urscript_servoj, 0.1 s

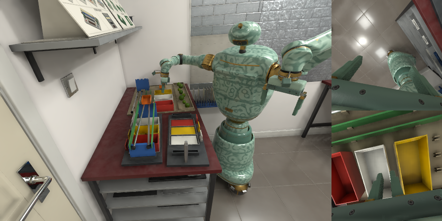R joints 139 95 -124 124 -134 109 30, 398 -456 98, 14 -9 -99, -58 -81 -1, 17. L joints 12 138 8 123 160 -84 52, 383 331 250, 1 0 -100, 0 -100 0, 110. Torso joints 238. Base. Camera 1091 498 592, -52 -70 -50, -78 62 -6
servoj([2.4342, 1.6541, -2.1577, 2.1603, -2.3421, 1.9076, 0.5215]) # right
rq_move(216) # right
servoj([0.2158, 2.4172, 0.1402, 2.1405, 2.7921, -1.4577, 0.9121]) # left
rq_move(0) # left
set_torso([0.238])
set_base([0.000, 0.000, 0.0000])

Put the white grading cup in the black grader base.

servoj([2.4137, 1.6571, -2.1703, 2.1599, -2.3565, 1.8785, 0.5486]) # right
servoj([0.2171, 2.4176, 0.1398, 2.1418, 2.7917, -1.4577, 0.9127]) # left
set_base([0.000, 0.000, -0.0004])
